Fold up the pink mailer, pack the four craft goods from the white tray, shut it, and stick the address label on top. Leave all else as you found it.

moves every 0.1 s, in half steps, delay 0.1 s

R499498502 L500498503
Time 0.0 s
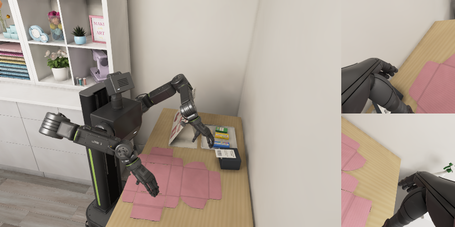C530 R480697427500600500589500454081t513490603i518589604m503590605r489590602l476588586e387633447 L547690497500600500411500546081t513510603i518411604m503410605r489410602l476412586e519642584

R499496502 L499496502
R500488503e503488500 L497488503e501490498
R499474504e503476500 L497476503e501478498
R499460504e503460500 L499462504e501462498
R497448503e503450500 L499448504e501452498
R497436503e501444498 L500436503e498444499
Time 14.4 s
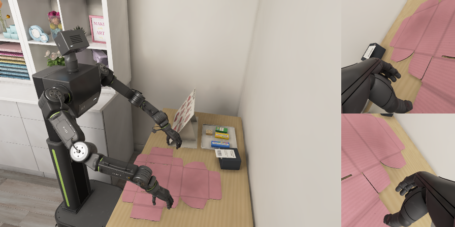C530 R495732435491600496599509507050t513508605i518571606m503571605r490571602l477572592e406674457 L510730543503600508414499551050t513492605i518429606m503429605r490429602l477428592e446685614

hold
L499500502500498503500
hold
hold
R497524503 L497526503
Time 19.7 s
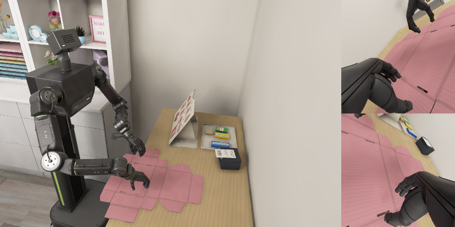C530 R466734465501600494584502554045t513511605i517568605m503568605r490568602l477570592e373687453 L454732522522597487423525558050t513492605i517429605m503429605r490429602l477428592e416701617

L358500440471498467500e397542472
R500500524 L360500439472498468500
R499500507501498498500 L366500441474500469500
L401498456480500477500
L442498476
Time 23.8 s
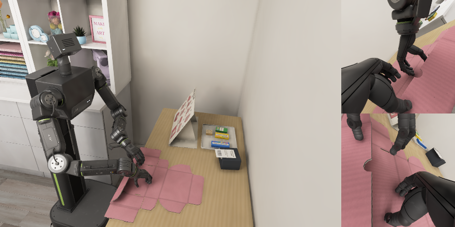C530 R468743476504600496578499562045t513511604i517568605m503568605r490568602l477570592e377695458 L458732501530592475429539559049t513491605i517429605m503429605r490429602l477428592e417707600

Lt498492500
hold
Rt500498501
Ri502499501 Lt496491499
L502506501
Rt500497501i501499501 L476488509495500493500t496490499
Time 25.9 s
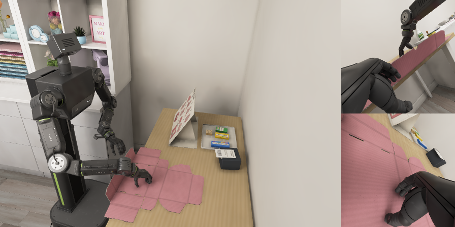C530 R468743477504600496578500563045t512510605i518568605m503568605r490568602l477570592e377694458 L426741532527583452429551548050t513492604i517429605m503429605r490429602l477428592e392707639

Rt502499500i500501500 L585508506501502508500e564484503
L590486512501506514500
L589476514503510521500
L584470510505514528500
L578468499508516533500
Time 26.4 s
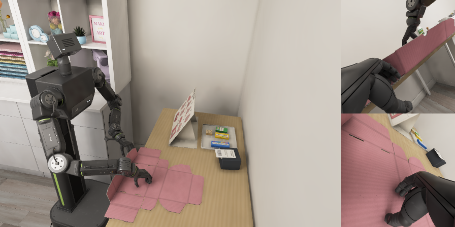C530 R468743477504600496578499563045t512510604i518568605m503568605r490568602l477570592e377695458 L441745534520585452427546551050t513492604i517429605m504430605r490429602l477428592e404704640

L571466485511518536500
L554466462514512536500
L534466440515504534500
Rt503500500 L506470426515494529500e570482423
L483476422513486522500t500496500i500502500m500503500r500503500l500502500e540504418
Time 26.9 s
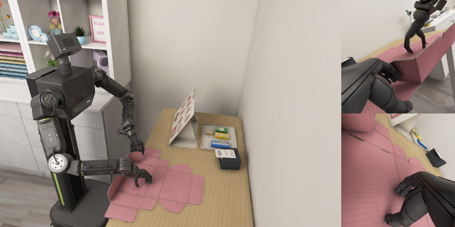C530 R469743477504600496578499563046t512510604i518568605m503568605r490568602l477570592e377695458 L453739530496590456424526560049t513492604i517431605m504429605r490429602l477428592e427692636

L476484434508484515500t500494500i500505500m500505500r500505500l500504500
Rt503500501 L477490451505486510500m500505500r500505500l500504500
L482494466503488505500t500495500i501505500m500505500r500505500l500504500
Rt503500501i499501501 L485498474502490501500t500496500i501505500m500505500r500505500l500504500
L487498475502490501500t502500500i501505500m500505500r500505500l500504500
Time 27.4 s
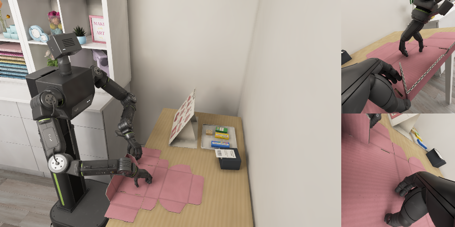C530 R469743477504600496578499563046t512510604i518568605m503568605r490568602l477570592e377694458 L450736519490592461417513554040t511488604i517436605m504434605r490434602l477432592e431694624

Rt503501500i499502501 L488500477502492501500t503500500i500505500m500505500r500505500l500504500
L489500480502492501500i500505500m500505500r500505500l500504500
L489500482502492501500i500501500m500505500r500505500l500504500
L489500485502492501500m500505500r500505500l500504500
L489500485502492501500m500505500r500505500l500504500
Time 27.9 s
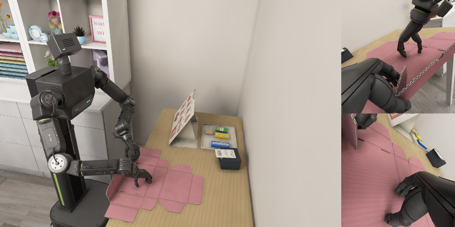C530 R468743477504600497578499563045t512510604i518568606m503568605r490568602l477570592e377694458 L447735515491592462414512549034t512489604i518443606m504442605r490442602l477438592e430697619

L491502486502492501500i500499500m500505500r500505500l500505500
L489502485m500505500r500505500l500505500
L489502488500494500500m500505500r500505500l500505500
L488500487499494502500m500505500r500505500l500506500
Ri499502500 L488500487500492503500t501497500i500501500m500501500r500502500
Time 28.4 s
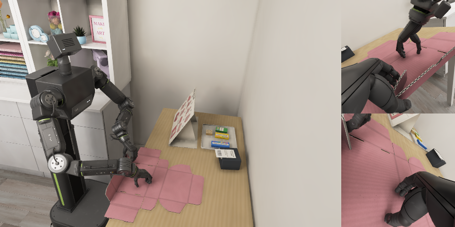C530 R468743477504600497578499563045t512510604i518568606m503568605r490568602l477570592e377694458 L445735512493592462411511545031t512489604i518441605m504449605r490449602l477445592e428699615

L489500488502492501500t501490499i500504499m500501499
Rt504501501 L489500488502494501500i500505499
L491500489500494500500
L494500492t500493500i500505500m500505499r500502500l500502500
L497502495t500493499i500505499r500503500l500503500
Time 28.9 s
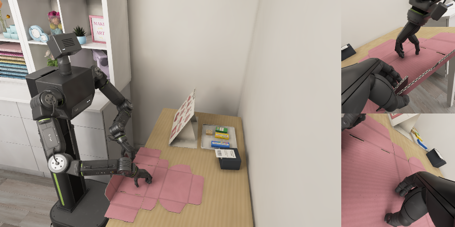C530 R468743477504600496578500563045t512511605i518568605m503568605r490568602l477570592e377694458 L443735510494592462409510540020t513480603i518446605m503451605r490451602l477450592e426701612

Lt500493499m500505499r500504500l500503500
Lt501493499i500504499m500505499r500504500l500504500
Li500503500m500505499
Rt504500500 Lt501495499i500503500m500505499r500503500l500503500
L498500499502500501500t501493499i500504500m501507498
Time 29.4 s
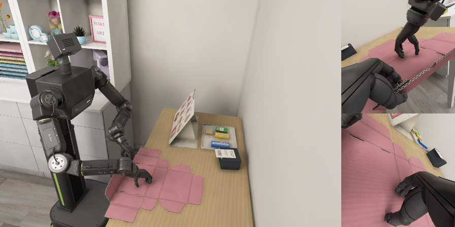C530 R468743477503600496578500563045t512511605i518568605m503568605r490568602l477570592e377694458 L443735509494592461409511539009t513475603i518451604m503454605r490456602l476454592e425701612

Lt501490498i500505499m501507497
Lt501488496m501508496
Lt501486496i499506498m500509496
Lt501485495i499507497m500510495
Rt504501500i499502501 Lt502484495i499508497e477516499
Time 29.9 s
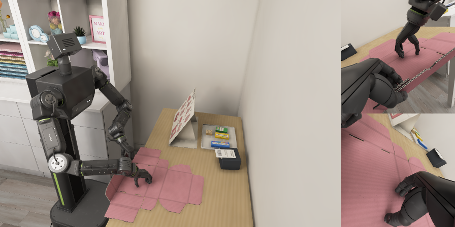C530 R468743477504600496577500563045t512510605i518568605m503568605r490568602l477570592e377694458 L443735509494592462409511539008t513473603i517452605m503454606r490457603l476456592e425701611

Lt502484494i500508496r500504498e449534495
Lm502510495e423548491
Le410552485
Le412546482
Lr501501499
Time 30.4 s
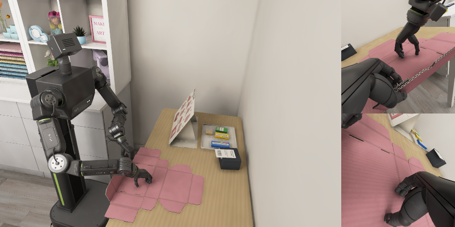C530 R468743477504600497577499563045t513510605i518568606m503568605r490568602l477570592e377694458 L443735509494592462409510539007t513473603i518452604m503454606r489459602l476456592e416707610

hold
hold
hold
Ri499503500 Lm501511494
Rt503501500
hold
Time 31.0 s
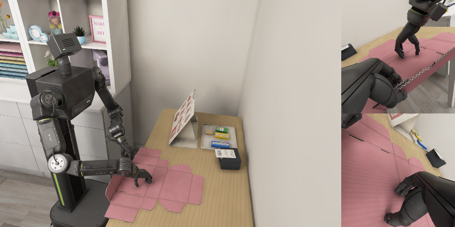C530 R468743477504600497577499563045t513511604i518568605m503568605r490568602l477570592e377695458 L443735509494592462409511539007t513473603i518452604m502454606r490458602l476456592e409711609

L498502499t501492498i500504499m501506498r500501500
Lt501500500i500500501m501500500r500500501
L501500498t500501500i500499500m500499500r500499500l500499500
Lt500501500i500499500m500498500r500498500l500498500
L503496497t500501500i500498500m500497500r500496500l500497500
L504490498t500502500i500497500m500497500r500496500l500496500
R497510500t503494501i499508500m500505500r500506500l500505500 L504482498t500509500i500489500m500490499r500486500l500489500
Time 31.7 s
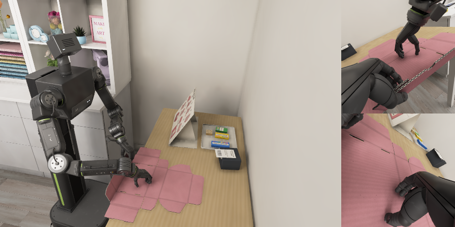C530 R468743477504600496577499563045t513511604i518568605m503568605r490568602l477570592e377695458 L443735509494592462409510539012t513475604i518450605m503452606r490456602l476454592e409711608

R496494499t503487500i499515499m500511500r500511500l500510498 L503474500t500516500i500482500m500486499r500484500l500483500
R485478502497508503500t503479499i498522498m500516500r500514500l500513496 L503464500t500522499i500476499m501482499r500481500l499480501
R465468507497518503500t503477497i499523496m500517500r500516500l500511495 L504454501t500513500i500483500l501484500
R440460511496530505500t499485497i500508499m500513500l500509496 L505448504500502497500t500503500i500494500m501491500r500489500l501490499
R419468517495540506500t497495499i502501500m500506500 L510446506500504494500i500502501l501495499
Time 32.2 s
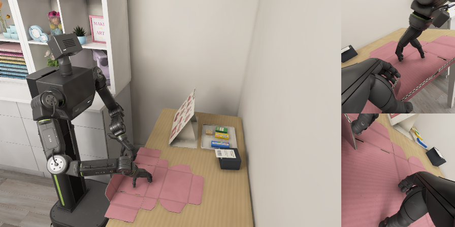C530 R467741477502600495580501561081t516493604i516589604m503584606r490583603l477582589e375695457 L444730509494592462409510539053t513496604i518426604m503434605r489435602l476432593e411710608

R420484515496538507500t497501501i502496502 L522452511501510490500t500496501i500505501
R440504514498530506500i501498501r500501500 L535462517503514484500
R464520508 L548472524503520479500
R482530505499510502500 L560484531505526473500
R492532503 L569490536505530467500
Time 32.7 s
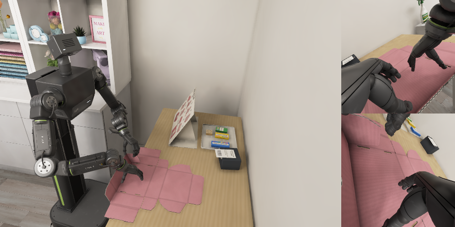C530 R454739479497600493591505542081t513489603i518589604m503590606r489590602l477588586e362696454 L449721511498593463412516546050t513492605i518430606m504430605r489429602l477427592e416707609

R497530503 L575496539506534463500
R499524502500500500500 L576498540506536463500
L578498541506536463500
L579502540506534463500
L582502540506534463500
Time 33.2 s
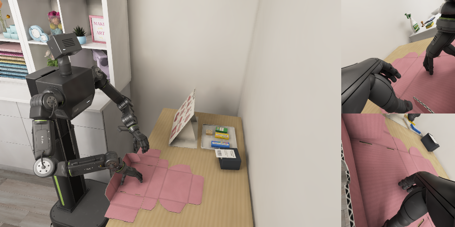C530 R453743479498600493592504540081t513490603i518589604m503590605r489590602l477588586e361697455 L464720518512593466431533565049t513492605i518430606m504430605r489429602l477427592e426699621

L583506538506532466500
L583510535505528470500e545442534
L586518532503520479500e543446521
L588528527502514486500
L591536524
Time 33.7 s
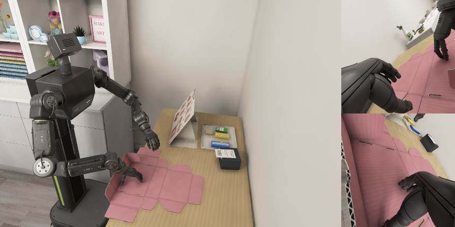C530 R453743479499600494592503540081t513490603i518589604m503589605r489590602l477588586e361698455 L480722525526590465455543578049t513492605i518430606m504430605r489429602l477427592e434689629

L592540519
L579534516500500497500
Rm500501502 L552522511
hold
Rm500502502
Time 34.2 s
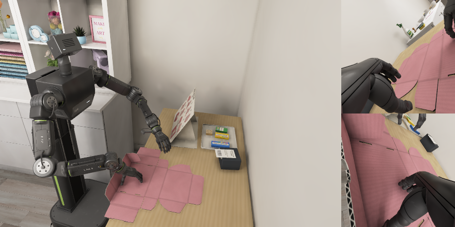C530 R453743479500600494592503540081t513490603i518589604m503589605r489590602l477588586e361698455 L496728528527589465459544580049t513492605i518430606m504430605r489429602l477427592e441681626

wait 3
Rm500502501
L501500498
L501502498
Rm500503500
hold
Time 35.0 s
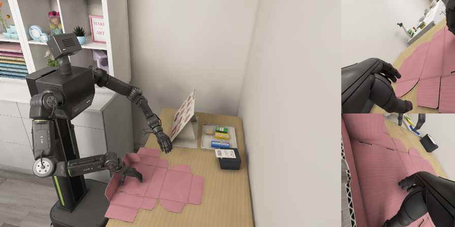C530 R453743479500600494592503540081t513490603i518589604m503589606r489590602l477588586e360698455 L497729528528589465459544580049t513492605i518430606m504430605r489429602l477427592e442681625

hold
hold
R496512502497500497500 L504512498
R495510503498500487500 L507526498500502500500
R495506503497500479500 L510538498
R492504503497500476500 L510540498
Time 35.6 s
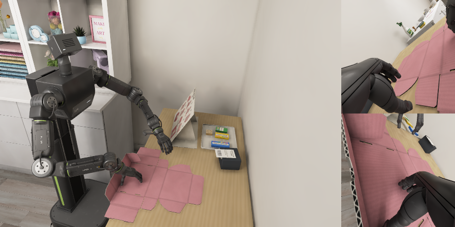C530 R453743479504600493592499540081t513490603i518589604m503589605r489590602l477588586e359698455 L498731528528589465459544580049t513492605i518430606m504430605r489429602l477427592e442681625

R495500503497500476500 L507540495
R493500502497500479500m500499500 L502534489500502500500
R493500502499500483500m500498500 L497524476
R494502500499500492500t501502501 L494514468
R500506500502500507500 L494504471
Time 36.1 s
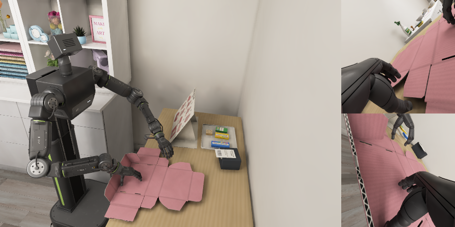C530 R453743480518598491591487540081t511488603i518589604m503591606r489590602l477588586e352699456 L499738526527589464460544580049t513492605i518430606m504430605r489429602l477427592e443682620

R503506500501500520500t502502501 L494498479
R506508500503500530500 L496492486
R506508500504502532500t503502501 L495486485503500500500
R503508500503502527500t503503501 L492472469506504502500
R500508500501500520500 L488458450512508505500t503498500
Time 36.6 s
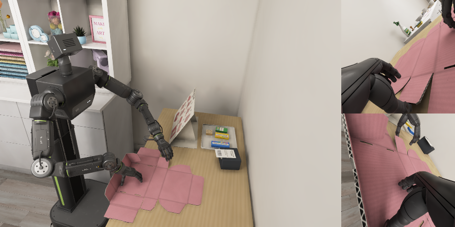C530 R453743480504600493592499539081t513489603i518589604m503590605r489590602l477588586e358698456 L499738522527590465460543581051t510494605i518430606m504430605r489429602l477427592e443683616

Rt499500500 L484454425516514509500
L480460408522516511500t504497500
Rm501499501 L479476399522514511500t503497500
R498512499t500499500 L479494397520510507500e518450383
L481518404516506506500e497476378
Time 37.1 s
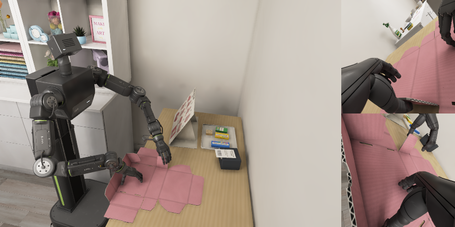C530 R453743480499600494592503539081t513490603i518589604m503590604r489590602l477588586e361698455 L495731507519595474465531588050t513493604i518430606m504430605r489429602l477427592e450673604

L483538413514502505500
Rm500499502 L487550433510500504500t502497500
L490552454509498502500t501497500
L494540473
Rm500499502
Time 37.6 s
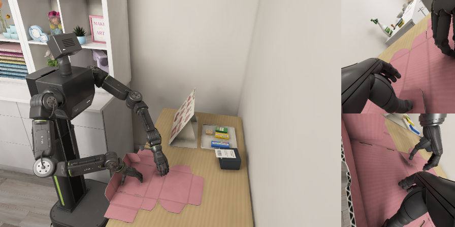C530 R453743479500600494592503539081t513490603i518589604m504590604r489590602l477588586e361698456 L492739492515597482466522591048t514491604i518430606m504430605r489429602l477427592e447671583

hold
Rm500498502 Lt501498500
hold
hold
L506480521496502499500t501498500
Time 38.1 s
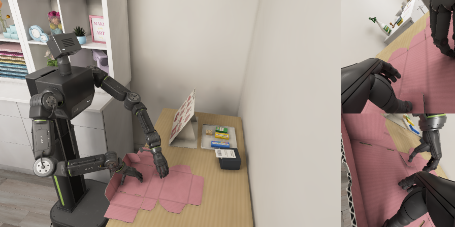C530 R453743480500600494592503539081t513489603i518589604m503590605r489590602l477588586e361698456 L492740491515597483465521591050t512492604i518430606m504430605r489429602l477427592e445672579

L509450542491502498500
Rm500498502 L513422564487500497500
L513406580486500495500e543458628
L506408593486500495500t500501500
L501416602488498495500t499502500
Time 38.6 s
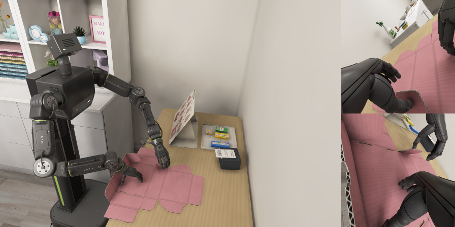C530 R453743479500600494592502539081t513489603i518589604m504589605r489590602l477588586e360698455 L494729500517596478466527590048t513490604i518430606m504430605r489429602l477427592e450668593

L489442616487496497500
L479464628486494495500
L471482637483494496500
L467492641483492496500
L470504638484492494500
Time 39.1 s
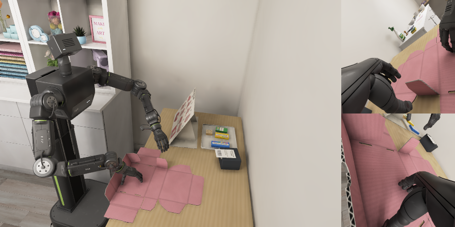C530 R453743479500600494592503539081t513489603i518589604m503589605r489590602l477588586e361698455 L491720523521593469464537586050t513492604i518430606m504430605r489429602l477427592e450668621

L474518634486494495500
L487544621490496496500
L499562608
Rm500499501 L504556575
hold
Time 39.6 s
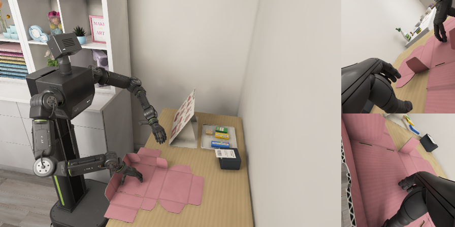C530 R453743480500600494592503539081t513489603i518589604m503589605r489590602l477588586e361698455 L488726547525589463462544581050t513492604i518430606m504430605r489429602l477427592e438672644

hold
hold
L500502500
hold
hold
Rm500500501 Le496510499
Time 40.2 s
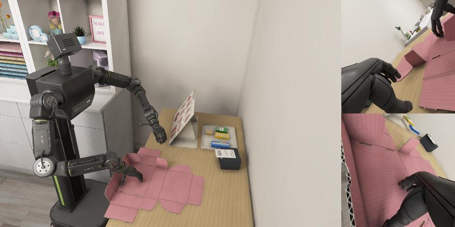C530 R453743480500600494592503539081t513489603i518589604m503589605r489590602l477588586e361698456 L489729551525589463462544581050t513492604i518430606m504430605r489429602l477427592e437671646

Le489518501
Le483528501
Le476536500
Le469546499
Le461558496
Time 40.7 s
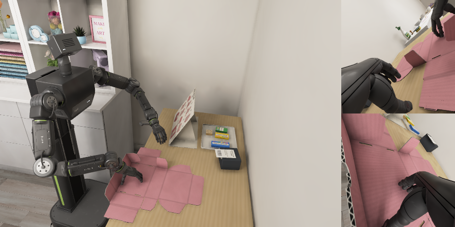C530 R453743480500600494592503539081t513489603i518589604m503590605r489590602l477588586e361698455 L489729551525589463462544581050t513492604i518430606m504430605r489429602l477427592e435675646

Le454568489
Le446574482
Le456560483
hold
hold
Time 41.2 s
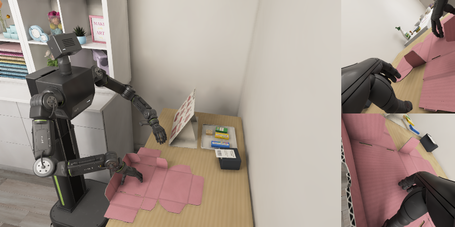C530 R453743480500600494592503539081t513489603i518589604m503590605r489590602l477588586e361698455 L489729551525590463462544581050t513492604i518430606m504430605r489429602l477427592e427687644

Rm501500502
hold
hold
hold
R494512500498500499500 L500512500
R493512499496500489500 L501524498
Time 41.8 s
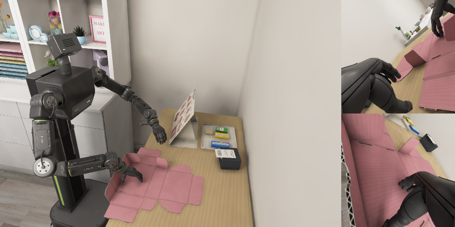C530 R453743479500600494592502539081t513489603i518589604m504589606r489590602l477588586e361698455 L489729551525589463462544581050t513492604i518430606m504430605r489429602l477427592e425689643

R492510501496500480500 L501532498
R492506501496500478500 L501536498
R492502501495500475500m499500500 L498536499
R490500499497500473500t500501500 L498536499
R490500499497500473500m499500499 L498534493
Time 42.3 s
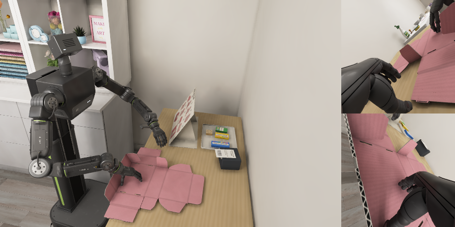C530 R453743480514599491592491539081t512488603i518589604m504590607r489590602l477588586e355699456 L489735550525589463462544581050t513492604i518430606m504430605r489429602l477427592e425690642

R491502498497500476500m500500499 L498530487
R496502499499500483500 L496520478500502500500
Rt501501501 L494512471t500496500i500502500m500503500r500503500l500502500
R501508498502500510500m500500499 L492504472t500494500i500504500m500505500r500505500l500504500
R504510498503500527500t501502501 L494500479i500504500l500504500
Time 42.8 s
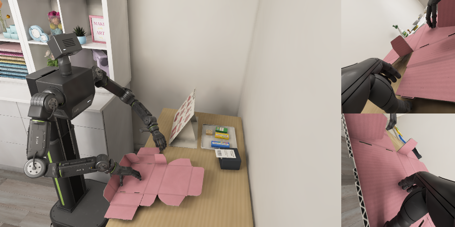C530 R452743480525596490590481539081t512489603i518589604m503590605r489590602l477588586e349700457 L489740547524589462463544582047t513491604i518431606m504431605r489430602l477428592e425692639

R507514498504500538500 L493496483t500500501i500505500m500505500r500505500l500504500
R507514498506500539500 L493492486501504498500t501501500i500505500m500505500r500505500l500504500
R505512497505500534500m500500501 L492484485501508498500i500506500m500505500r500505500l500504500
R503508497505500525500t502503501 L489476485500512497500t502500500i500506500m500505500r500505500l500504500
R500510497503500518500 L488468484501518496500i500506500m500505500r500505500l500504500
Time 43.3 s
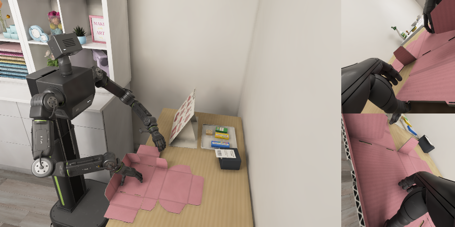C530 R453744479503600493593500538081t513489603i518589604m503590604r489590602l477588586e358698456 L488739544524589462465544583041t510492604i518438606m504439605r489438602l477435592e426693637

Rt500501500 L486464483503522497500i500506500m500505500r500505500l500504500
R498514499t499499500 L486464483503524497500i500506500m500505500r500505500l500504500
Rm500499502 L486466483504524498500i500506500m500505500r500506500l500505500
Rt499498500 L489468482504522498500i500506500m500505500r500506500l500505500
Rt500499500 L489472482506522500500i500507500m500505500r500506500l500505500
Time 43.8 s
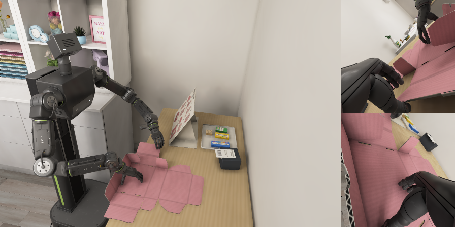C530 R453743479500600494592503538081t513490603i518589604m503590604r489590602l477588586e361698455 L485732541521590461479543588034t509493604i518447606m504446605r489446602l477441592e429689637

L490474481507520501500i500507500m500505500r500506500l500506500
Rm500500502 L490476481509520502500t503498500i500507499m500505500r500506500l500506500
L488474477510518501500i500506499m500505500r500506500l500506500
Rm500500503 L488472474514518499500m500505499r500506500l501506500
L483466464522518496500m500505500l501506500
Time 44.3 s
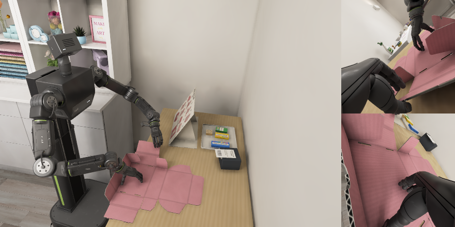C530 R453743479500600494593502538081t513489603i518589604m503589605r489590602l477588586e360698455 L483727538515592463491538592025t511493604i518457605m504454606r489455603l476450592e433687635

L484458454531518495500t502490500i500501499m500500499r500505500l500508500
L482456442538516493500t502484499i499504498m500500499
L484454430539512494500t502478497i499507497m500501498
L483460422538508496500t502482497
L483466413537504498500t502484497i500508498m500506499r500502499l501502500
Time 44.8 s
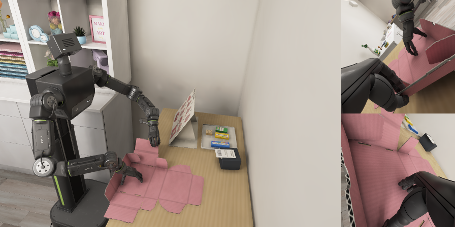C530 R453743479500600494593502538081t513489603i518589604m504589606r489590602l477588586e360698455 L480720529515597482502518598006t513478603i517463603m504457604r489460603l476459592e441681626

Rm499500501 L481474409534502498500t501488497i500507498m500506499r501503498
L481482412530502499500t501488497i499507497m500506499r501504498e530466393
L486490434521500500500t502486496m500506499
Rm500500501 Lt502485496i500505498r501503499l501501499
L498498485m500504500
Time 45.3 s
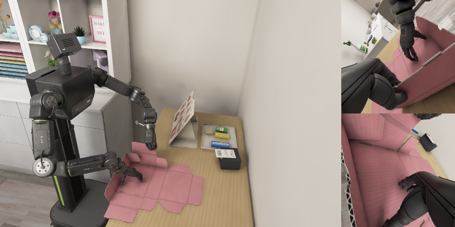C530 R453743479500600494592502538081t513489603i518589604m504590605r489590602l477588586e360698455 L477715514516599501504498600000t512476603i517466602m503463604r489461602l477460592e449674607

Lm501503499l500501499
Rm499500501
Lm501504498
L502500501498500499500t502488497i499504498m500503498r500502499l501500500
L504502514496500499500t501496499i500501499m500501499r500501500
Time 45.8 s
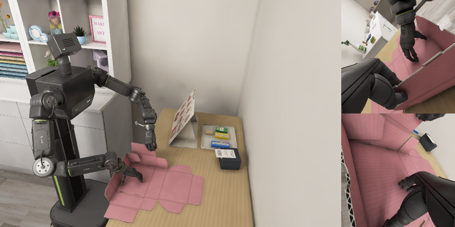C530 R453743479500600494592502538081t513489603i518589604m504590605r489590602l477588586e360698455 L476715513516599503504497600000t512476604i518466603m503463605r490460603l476461592e449674604

L508502531494500500500t500501500i500499500m500499500r500499500l500499500
L510502543492500501500t500501500l499498500
L512500550492500501500t500502500i500498501m500498500r500497500l500497500
L512492553492498501500t500502500i500498501m500497500r500497500l500497500
R498512499t500503501i500497501m499496501r500497500l500498501 L512484556492498501500t500505500i501493502m500492500r501494500l500494500
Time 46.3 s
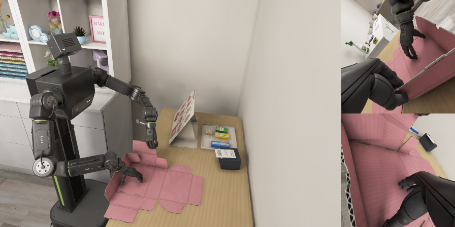C530 R453743479500600494592502538081t513489603i518589604m504590605r489590602l477588586e360698455 L478715519516599498504501600004t512479604i518464603m503461605r490458603l476458592e448675611

R498496499t500508501i500492501m500491500r500492500l500494503 L512474556492496501500t500510500i501484502m500484501r500485500l500484500
R498474499t500511501i500488501m500487501r500489500l500492504 L509466550492492501500t501503500i501486502m500490500r500492500l501493500
R497448500t500512500i500487500m500486501r500489500 L503470524495484503500t501505501i500486501m500489501r499490500l500490500
R497424500t500512500i500489500m500487500r500489500l500493503 L489478491496476505500t500506500i499486500m500488500r500493499l500489500
R494410500t500504500i500499500m500499500r500494500l500494502 L475498446499468507500t500512500i499484500m500487500r500488499l500487500
